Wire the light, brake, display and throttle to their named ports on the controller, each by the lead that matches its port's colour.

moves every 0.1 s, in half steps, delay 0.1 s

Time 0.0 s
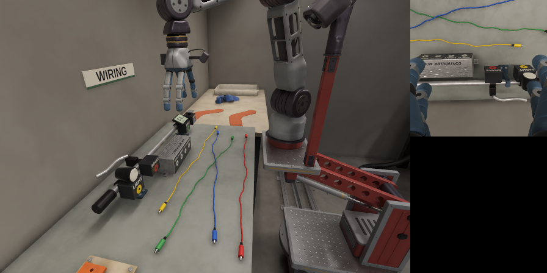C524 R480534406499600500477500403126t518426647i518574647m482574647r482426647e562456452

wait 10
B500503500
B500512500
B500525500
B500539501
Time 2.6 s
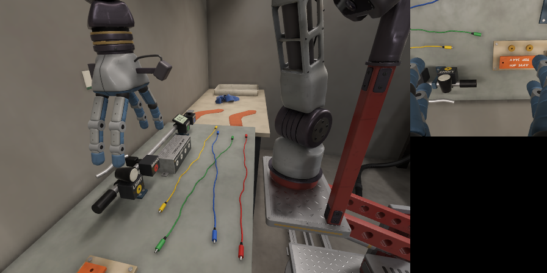C524 R464534336499600501477500403126t518426647i518574647m482574647r482426647e546456384

hold
hold
hold
hold
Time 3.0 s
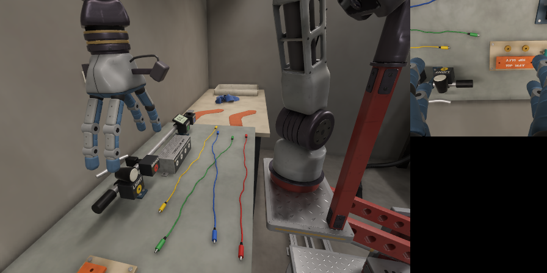C524 R463534334499600500477500403126t518426647i518574647m482574647r482426647e545456380

hold
R501514502t500502500i500498500m500498500r500502500
R504528505t500505500i500495500m500495500r500505500
R504540507500492500500t500508500i500492500m500492500r500508500
R505544509500484500500t500510500i500490500m500490500r500510500
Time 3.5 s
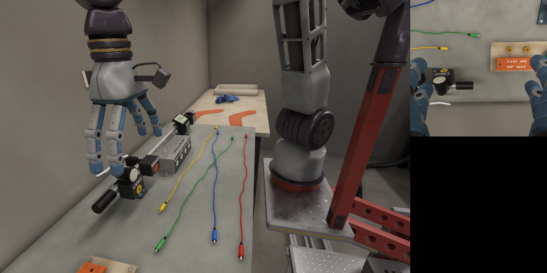C524 R464538335499600500478500403123t518430647i518570647m482570647r482430647e545456380

R505550509500474500500t500510500i500490500m500490500r500510500
R506552511500466500500t500507500i500490500m500490500r500510500
R506554511500460500500t500505500i500490500m500490500r500510500
R506552511500458500500t500505500i500489500m500489500r500511500
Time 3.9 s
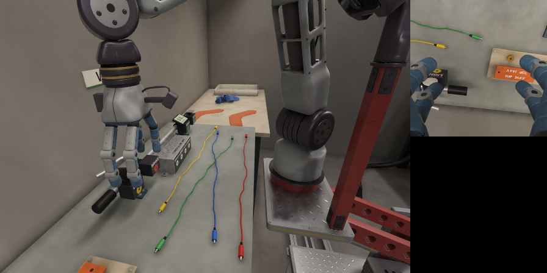C524 R465548337499600500497500400099t518442647i518557647m482557647r482443647e545456380

R505550509500456500500t500506500i500489500m500489500r500511500
R505548509498456501500t500507500i500489496m500489496r500511496
R504548507498456501500t500508500i500489491m500489491r500511491
R505546509500456500500t500508498i500490487m500490487r500510487
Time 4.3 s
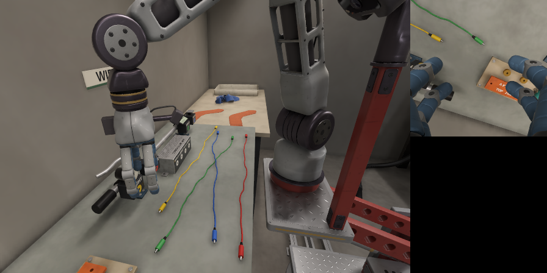C524 R466558339499600500527500404076t518450647i518542645m482542645r482458645e543456380

R505546509500456500500t500509495i500491488m500491488r500509488
R505546509500456500500t500509491i500491492m500491492r500509492
R505546509500456500500t500509489i500490497m500490497r500510497
R505546509500456500500t500509489i500490499m500490499r500510499
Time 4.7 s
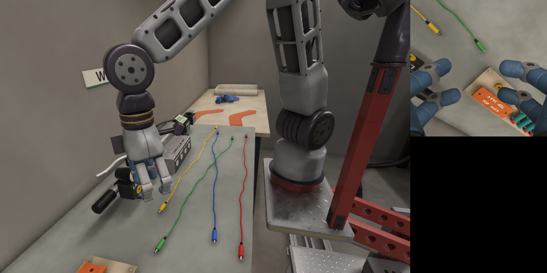C524 R467567340500600500555500417051t518462640i518529631m482529631r482471631e540457379

R505548509500456500500t500509493i500495500m500495500r500505500
R505550509500456500500t500508497i500495500m500495500r500505500
R505550509500458500500t500506499
R505546509500462500500t500505500i500497500m500497500r500503500
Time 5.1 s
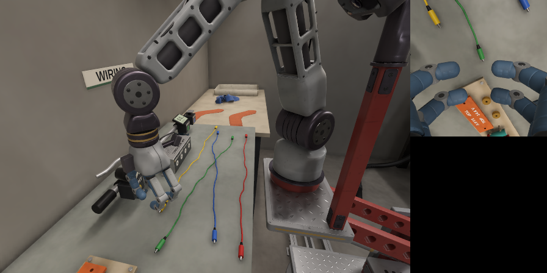C524 R468577342500600500578500438032t518473631i518521631m482521631r482479631e537459377

R505544509500468500500t500506500
R502540508500472500500t500503499i500497498m500497498r500503498
R504534507500478500500t500507497i500489495m500489495r500511495
R503528503500484500500t500502500i500501500m500501500r500499500
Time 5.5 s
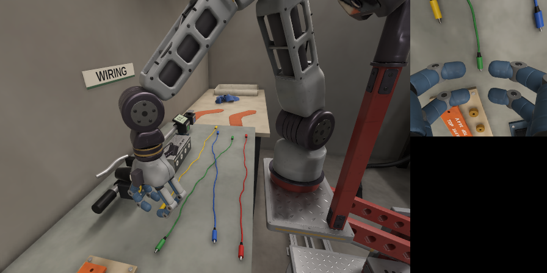C524 R468586344500600500590500456022t518479630i518518630m482518630r482482630e533461376

R503514503501490502500i500503502m500503502r500497502
hold
R500500500500500500500
hold
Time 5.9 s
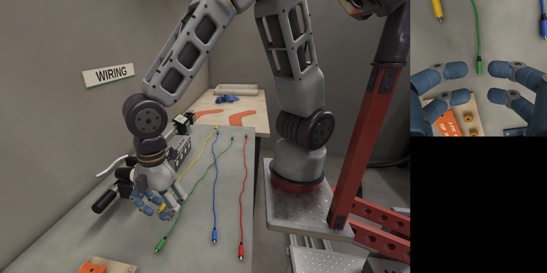C524 R469589344500600500592500462021t518481631i518518631m482518631r482482631e531462375

R500500500
R500508500
R500528500
R499550498500502500500
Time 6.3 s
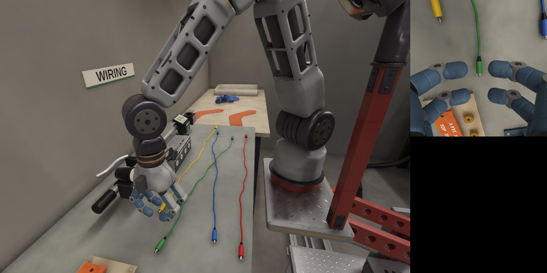C524 R469590344500600500592500461021t518481631i518518631m482518631r482482631e531462375

R497564499
R497570499500502500500
R497574499500502500500
R499568498
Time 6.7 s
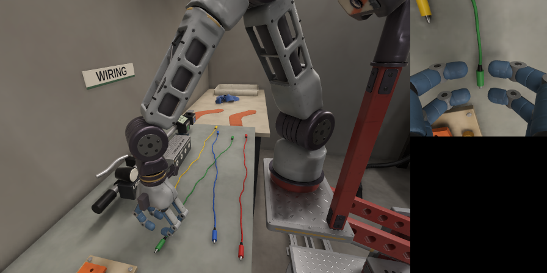C524 R468603344500600500592500460021t518481631i518518631m482518631r482482631e524467372

R500556500
R500540500
R500528500
R500518500
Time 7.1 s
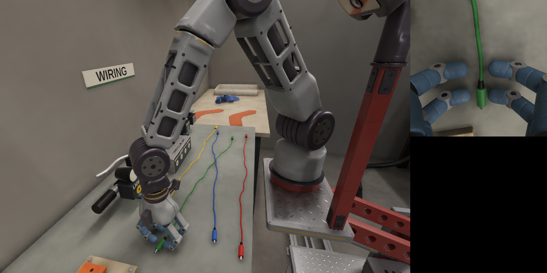C524 R468613344500600500592500460021t518481631i518518631m482518631r482482631e517472368

hold
Rr500499501
Ri500501501m500501501
Rr500498501
Rt500502501i500499501m500499501r500500501
Rt500505501i500496501m500496501r500504501
hold
Ri500496501m500496501r500504501
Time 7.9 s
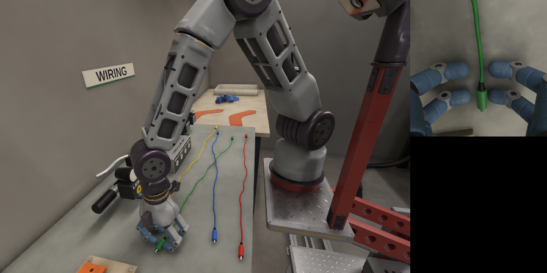C524 R468614344500600500592500460018t518483630i518518630m482518630r482482630e516473368

Rt500502501i500496501m500496501r500504501
Rt500502501i500496501m500496501r500504501
Rt500503501i500495501m500495501r500504501
Rt500503500i500495500m500501500r500499500
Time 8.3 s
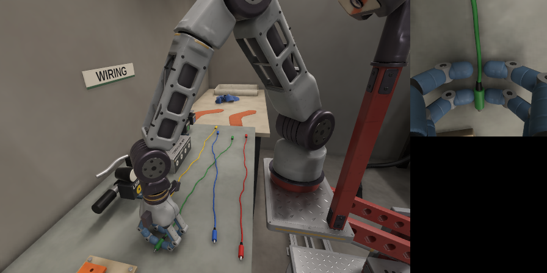C524 R468614343500600500592500460010t518487630i518513630m482514630r482487630e516473368

Rt500503500i500495500m500501500r500499500
Rt500503500i500495500
Rt500503501
Rt500503501i500496501
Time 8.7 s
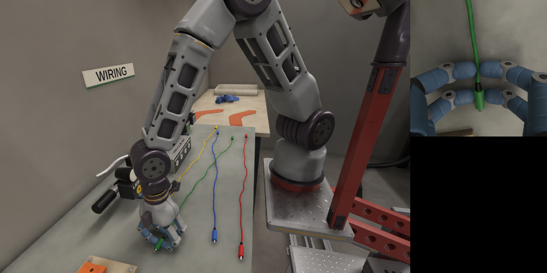C524 R468614343500600500592500460001t518491630i518508630m482513630r482487630e516473368

Rt500503501i500495501
Rt500503498i500494497m500494498r500506498
Rt500512491i500480486m500480488r500520488
Rt500520484i500470474m500470476r500530476
R503506501t500522482i500468470m500469473r500532473
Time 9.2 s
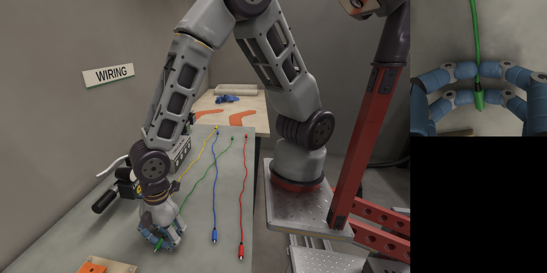C524 R468614343500600500592500460000t518492629i518507629m482511629r482488629e516473367

R503494501i500469471r500531474
R503480501500502500500i500468472m500470476r500531475
R500456500498512501500
R500436500500522500500
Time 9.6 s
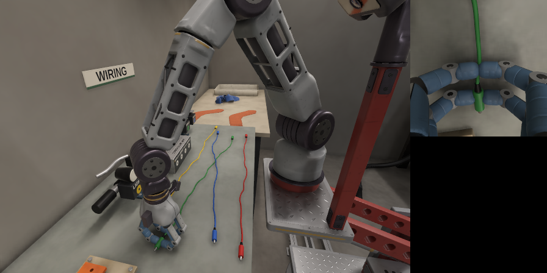C524 R468613344500600500591500459000t518494629i518507629m482510628r482489628e517472368

R500424506500536500500i500468471r500532475
R504420511500546500500
R508426527500554500500m500469475
R515436539500558500500t500521482i500468470r500532474
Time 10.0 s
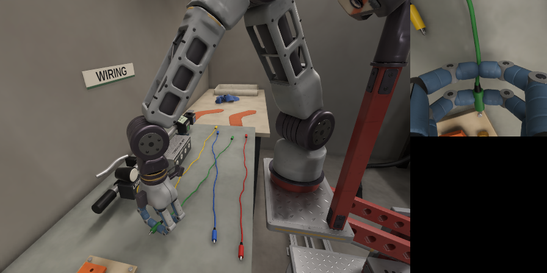C524 R468599345500600500580500440000t518494629i518506629m482510628r482489628e526465373

R518454555502560499500
R521468565501560497500
R522484571501558497500
R525492572500558500500
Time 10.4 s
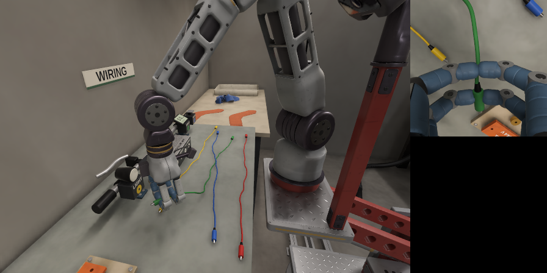C524 R472588355500600500550500413000t518494629i518506629m482510628r482489628e535459381

R525498572500558500500
R526500576502560499500
R528500581502558499500
R530500589502556499500
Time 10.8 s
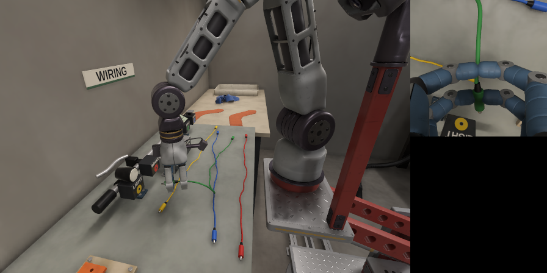C524 R477587370500600499511499401000t518494629i518506629m482510628r482489628e540456387

R533500603502546499500
R537500616502532499500
R542502625
R541508628500504500500
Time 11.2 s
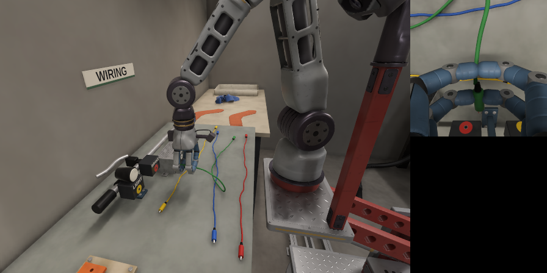C524 R483587390500600500478500402000t518494629i518506629m482510628r482489628e546454395

R530528621
R515552608
R495572577
R483578545
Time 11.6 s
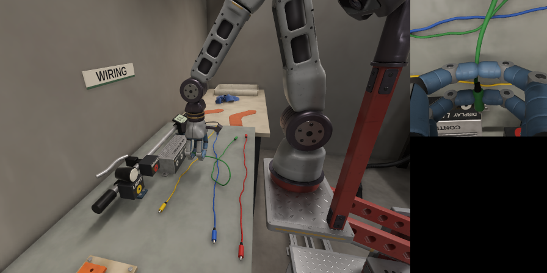C524 R489592414500600499476499403000t518494629i518506629m482510628r482489628e546454403

R477568520
R482550508
R490526501
hold
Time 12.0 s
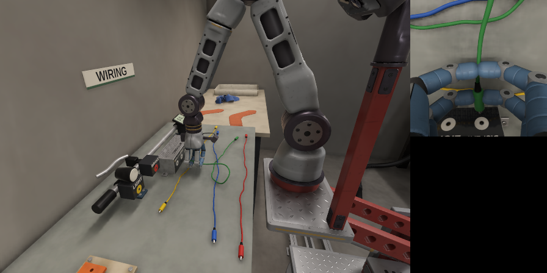C524 R486606421500600499477500403000t518494629i518506629m482510628r482489628e531460409

R500500500
hold
hold
hold
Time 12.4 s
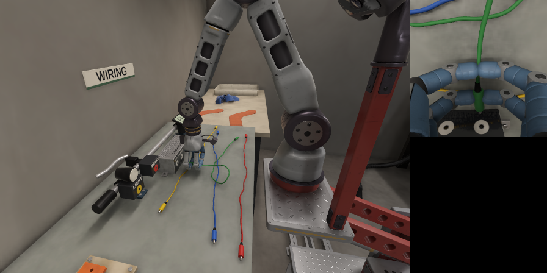C524 R486607421500600500477500403000t518494629i518506629m482510628r482489628e529461409

hold
R492502501500502500500
R484502501
R478502503500502500500
R474502504500502500500
R474502504500504500500
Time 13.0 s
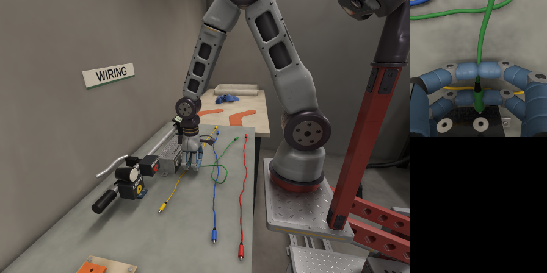C524 R483607421500600500476500403000t518494629i518506629m482510628r482489628e528462409

R476502503
R480500504
R481500506
R481498506
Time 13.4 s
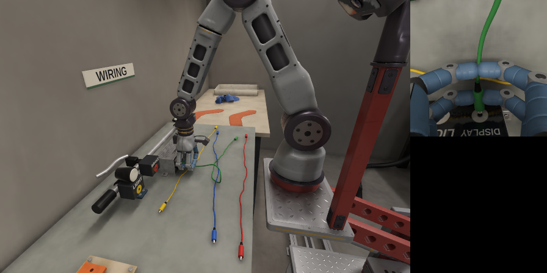C524 R478608422500600500474500403000t518494629i518506629m482510628r482489628e525463410

R480500504
R477500505
R473500507
hold
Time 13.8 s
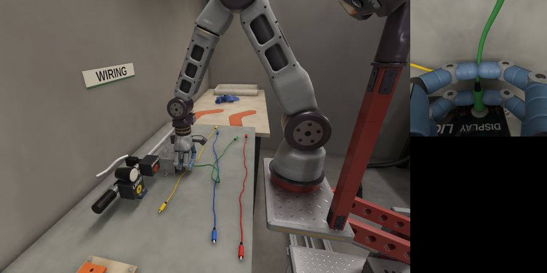C524 R476608422500600500474500403000t518494629i518506629m482510628r482489628e524464410

R481500506
hold
hold
R492500502
R502500499
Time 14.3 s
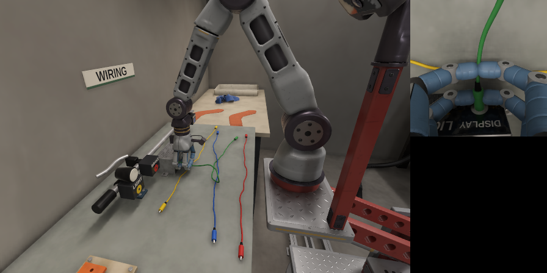C524 R475608422500600500474500403000t518494629i518506629m482510628r482489628e523464410

R502500499
R502500499
hold
hold
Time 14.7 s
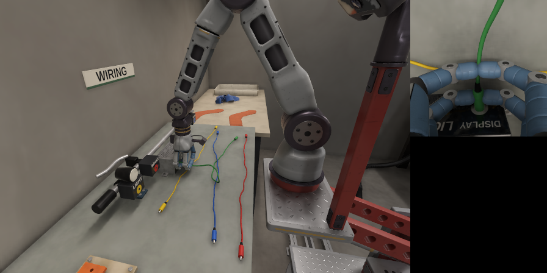C524 R476607422500600500474500403000t518494629i518506629m482510628r482489628e524464410

hold
R500502500i500468471m500469476
R498502501t500514488i500476480m500476484r500525483
Rt500501497i500495495m500492497r500509496
Rt500490501i500510501m500505502r500495502
